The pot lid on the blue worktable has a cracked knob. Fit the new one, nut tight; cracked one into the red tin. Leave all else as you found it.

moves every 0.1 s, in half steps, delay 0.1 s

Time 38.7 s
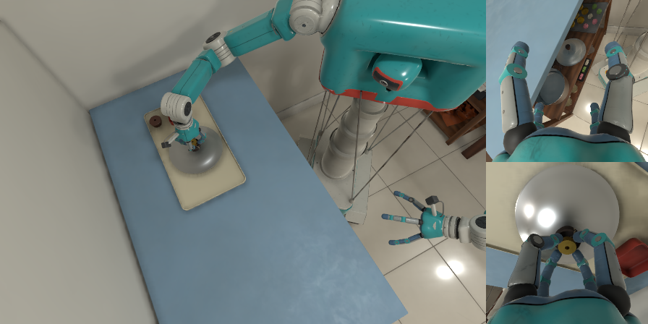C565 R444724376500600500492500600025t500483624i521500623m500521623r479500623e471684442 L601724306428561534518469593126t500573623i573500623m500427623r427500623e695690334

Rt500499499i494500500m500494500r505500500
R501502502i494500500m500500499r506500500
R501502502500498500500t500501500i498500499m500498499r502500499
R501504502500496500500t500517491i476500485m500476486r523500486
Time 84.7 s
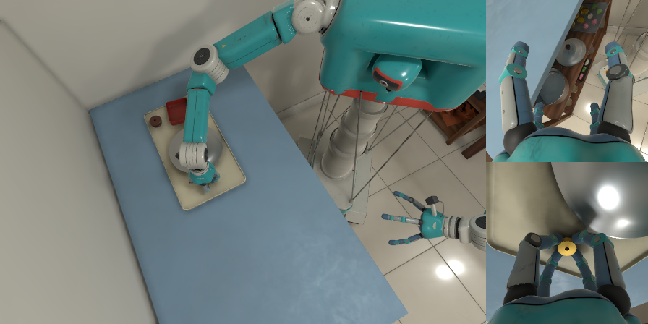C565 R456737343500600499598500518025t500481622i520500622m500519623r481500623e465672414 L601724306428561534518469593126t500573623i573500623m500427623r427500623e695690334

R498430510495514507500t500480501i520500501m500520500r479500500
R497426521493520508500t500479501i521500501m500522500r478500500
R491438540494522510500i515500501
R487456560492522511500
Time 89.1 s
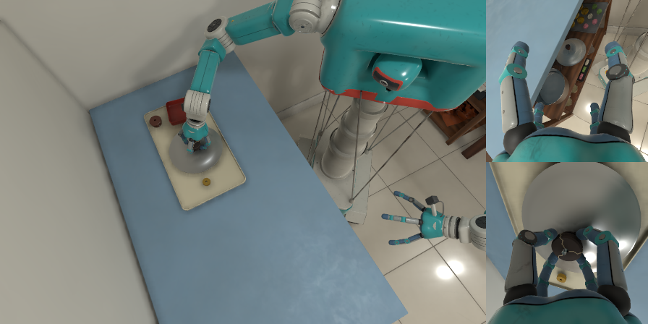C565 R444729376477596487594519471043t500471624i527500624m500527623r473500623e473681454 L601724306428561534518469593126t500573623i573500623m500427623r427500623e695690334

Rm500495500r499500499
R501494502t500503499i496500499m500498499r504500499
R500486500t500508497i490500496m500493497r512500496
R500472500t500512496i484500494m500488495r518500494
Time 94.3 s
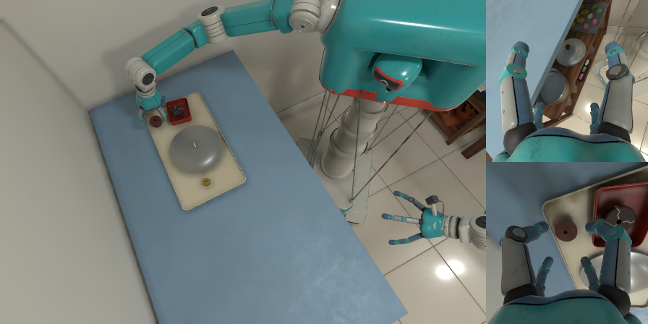C565 R406722405485599498580511442073t500457623i543500623m500543623r456500623e468670455 L601724306428561534518469593126t500573623i573500623m500427623r427500623e695690334

R497514504t500505500i495500500m500495500r505500500
R494528501500498500500t500505500i495500500m500495500r505500500
R493532499t500505500i495500500m500495500r505500500
R494528501t500505500i495500500m500495500r505500500
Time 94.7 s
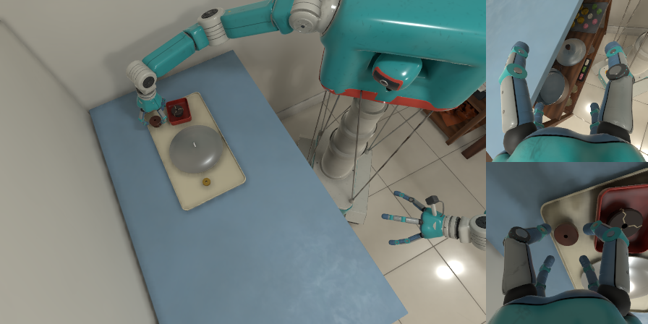C565 R405727406485599498581511442064t500462623i539500623m500539623r461500623e468672454 L601724306428561534518469593126t500573623i573500623m500427623r427500623e695690334

R496524502t500505500i495500500m500495500r505500500
R496522502t500505500i495500500m500495500r505500500
R497518499t500505500i495500500m500495500r505500500
R498514501t500505500i495500500m500495500r505500500
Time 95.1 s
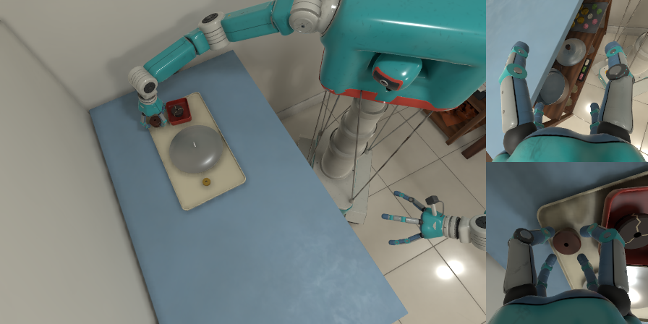C565 R404733406485599498581511442052t500468623i533500623m500533623r467500623e469674452 L601724306428561534518469593126t500573623i573500623m500427623r427500623e695690334

R498508501t500505500i495500500m500495500r505500500
R498504501t500505500i495500500m500494500r505500500
R500502500t500501500i495500500m500499500r505500500
R501502502t500501500i499500500m500498500r501500500
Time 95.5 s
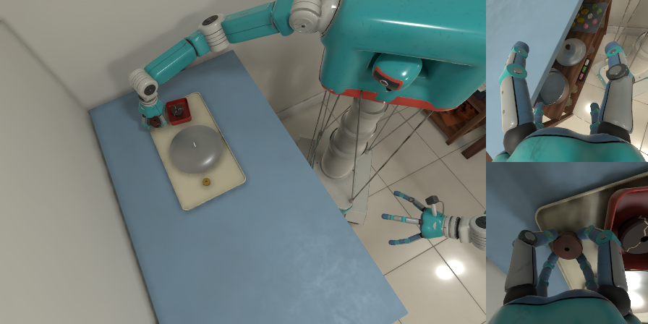C565 R403734405485599498581511442044t500472624i529500623m500529624r472500623e469675450 L601724306428561534518469593126t500573623i573500623m500427623r427500623e695690334

R501504502t500506498i493500498m500492497r507500498
Rt500511496i487500495m500485495r513500495
R501504502t500513495i483500493m500481493r518500493
R501502502r517500493
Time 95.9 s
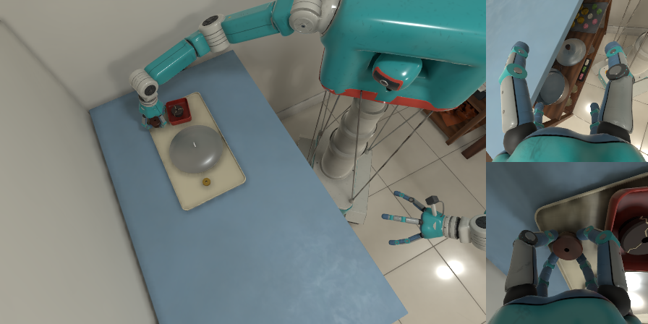C565 R403735405485599498581511442042t500474623i528500623m500528623r473500623e469675450 L601724306428561534518469593126t500573623i573500623m500427623r427500623e695690334

R501496502i484500494r516500494
R501486502
R500466500
R502446499
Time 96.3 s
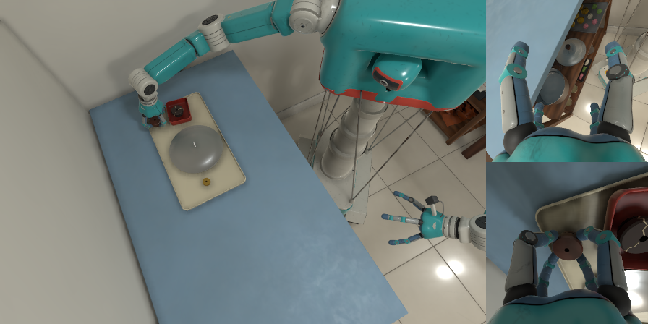C565 R403733406485599498581511442041t500474623i527500622m500528623r473500623e469675451 L601724306428561534518469593126t500573623i573500623m500427623r427500623e695690334

R505426497498494501500
R512414492499488498500
R530418479499486498500
R547434465500484500500e499488512
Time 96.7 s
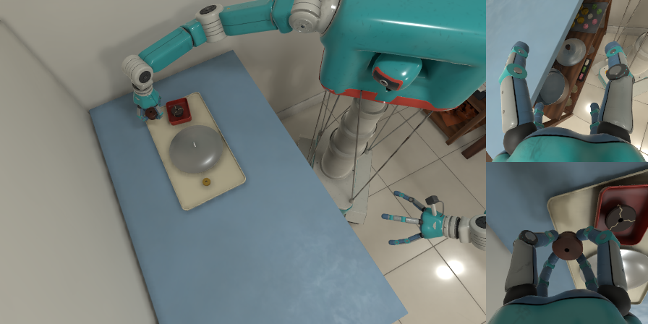C565 R407715403486599496585510448041t500474623i527500622m500528623r473500623e467667455 L601724306428561534518469593126t500573623i573500623m500427623r427500623e695690334

R563458455500484500500
R572478451500486500500
R574492447501486497500
R575498445499484498500
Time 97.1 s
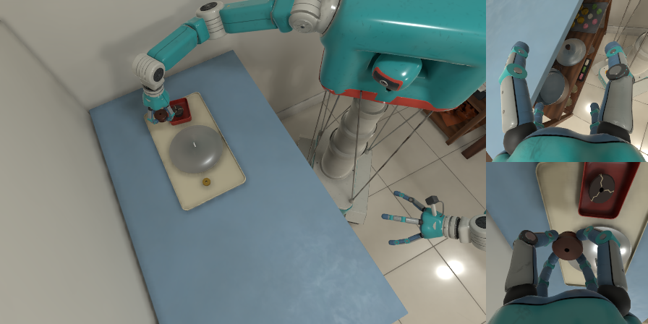C565 R420710394485599495590511457041t500474623i527500622m500528623r473500623e467668456 L601724306428561534518469593126t500573623i573500623m500427623r427500623e695690334

R575500445500484500500
R576500446500484500500
R576500446499486498500
R572500451499486498500
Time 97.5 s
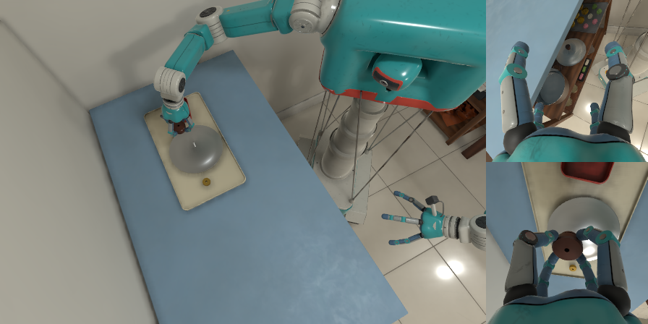C565 R436710382486599494594511468041t500474623i527500622m500528623r473500623e467670453 L601724306428561534518469593126t500573623i573500623m500427623r427500623e695690334

R543498470
R513498491
hold
hold
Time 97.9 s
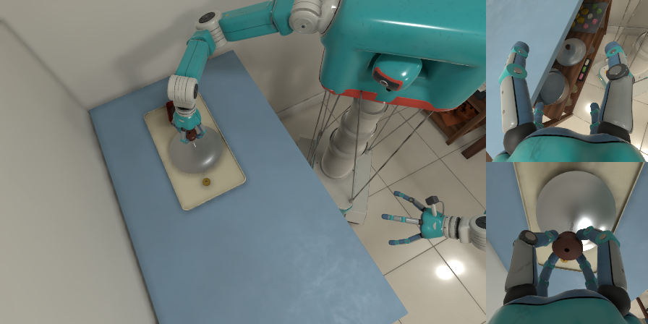C565 R444710376487599493596511473041t500474623i527500622m500528623r473500623e467671449 L601724306428561534518469593126t500573623i573500623m500427623r427500623e695690334

R500518500
R500536500
R498538501
R498530501
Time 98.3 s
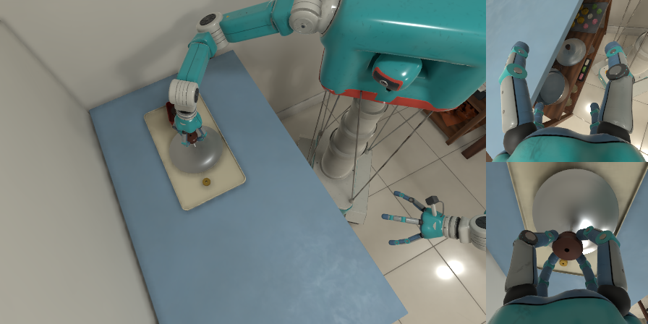C565 R444716376487599493596510473041t500474623i527500622m500528623r473500623e467673450 L601724306428561534518469593126t500573623i573500623m500427623r427500623e695690334

R501520502e509518500
R501512502e507514501
R500510500
R500508500
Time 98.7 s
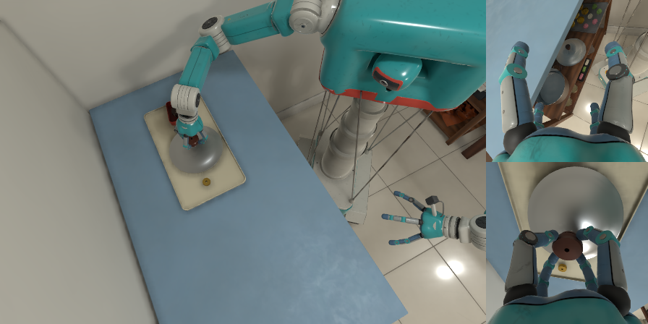C565 R444720376487599493596510473041t500474623i527500622m500528623r473500623e469676450 L601724306428561534518469593126t500573623i573500623m500427623r427500623e695690334

R501508502
R501510502
R501518502
R500520500
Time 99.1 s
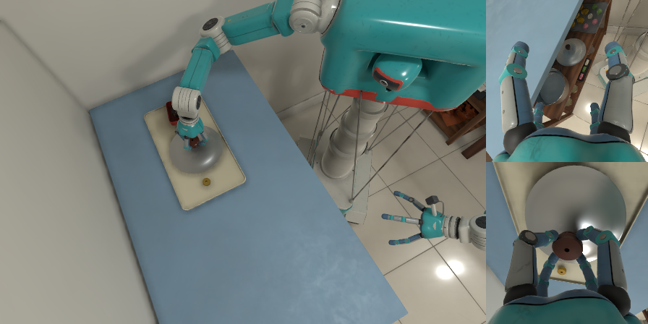C565 R444723376487599493596510473041t500474623i527500622m500528623r473500623e469677450 L601724306428561534518469593126t500573623i573500623m500427623r427500623e695690334

R501522502
R500520500
R501514502
R501508502
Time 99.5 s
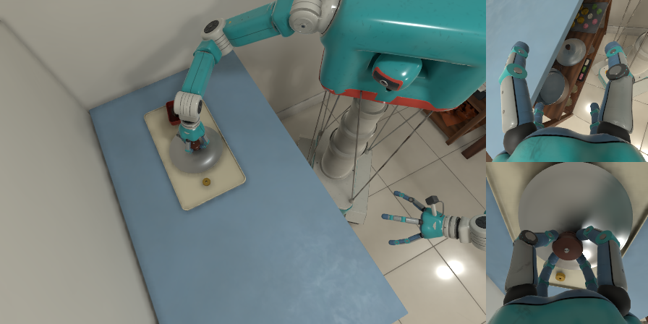C565 R444728376487599493596510473041t500474623i527500622m500528623r473500623e470679450 L601724306428561534518469593126t500573623i573500623m500427623r427500623e695690334

R501504502
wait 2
Rt500506498i492500497m500491497r508500497
R501500502t500499500i499500500m500499500r501500500
R500498500t500498500i501500500m500501500r499500500
R501494502500498500500t500498500i502500500m500503500r497500500
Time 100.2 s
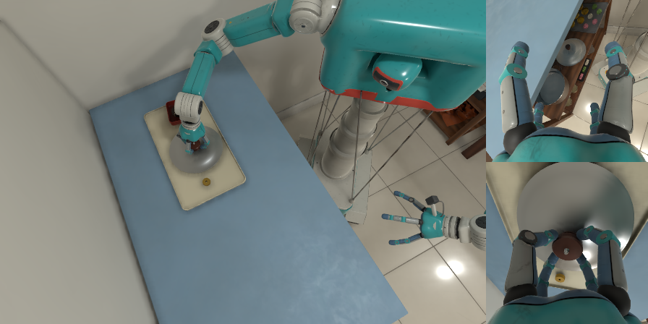C565 R444729376487599493596510473043t500473623i528500623m500529623r472500623e471679450 L601724306428561534518469593126t500573623i573500623m500427623r427500623e695690334

R504478503500494500500t500497500i503500500m500504500r496500500
R505458502502488499500t500492500i508500500m500507500r492500500
R507452496504478498500t500492500r492500500
R511458486505468497500
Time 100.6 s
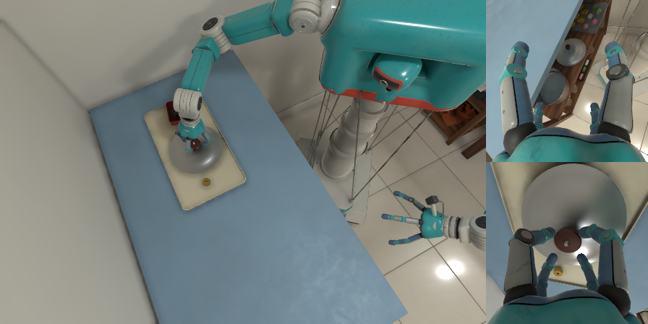C565 R445723376488599493597510479055t500467623i534500623m500534623r466500623e469677450 L601724306428561534518469593126t500573623i573500623m500427623r427500623e695690334

R513474469508464498500
R515488454508462498500t500499500m500501500
R514496448505462497500
R514498448504464496500
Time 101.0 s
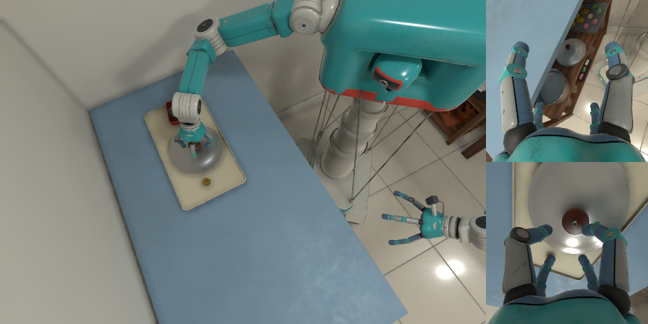C565 R448719368491599495599509508061t500463623i537500623m500537623r462500623e466673443 L601724306428561534518469593126t500573623i573500623m500427623r427500623e695690334

R516498447504464496500
R516496447505464497500
R514498448504464496500
R514498448503462496500
